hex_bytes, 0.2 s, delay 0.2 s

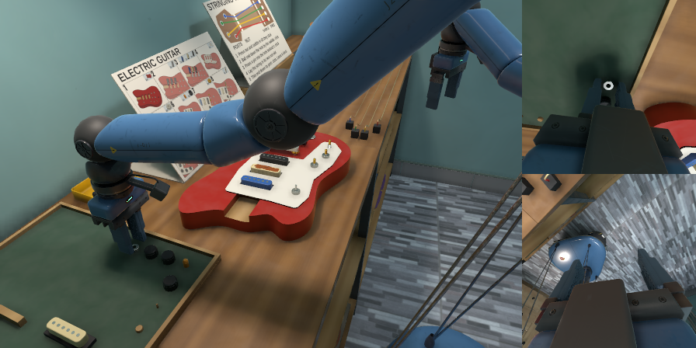R 474 410 960, 0 100 0, 74 0 67, 94. L -272 496 532, 0 100 0, 40 0 92, 27. Base. Camera 529, -2 55 83, 100 4 0

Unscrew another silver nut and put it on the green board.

80080080080080080000073A93D65E7FE807A90B6B800800800
